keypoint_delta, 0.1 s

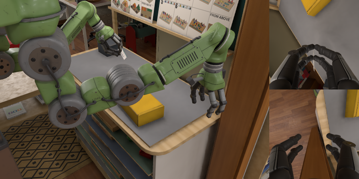R 241 534 674, 0 100 0, -38 0 92, 69, tips 18 -43 147, 18 42 147, -18 43 147, -18 -43 147. L -98 534 1133, 53 85 3, -85 53 5, 0, tips 18 7 146, 18 -6 146, -18 -9 146, -18 5 146. Base. Camera 718, -1 56 83, 100 2 0

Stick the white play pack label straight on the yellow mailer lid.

R500500500501499496498499504t500500500i500499500m500500500r500499500 L506502463505497477504496471t500497498i500504498m500504498r500496499 B500500500
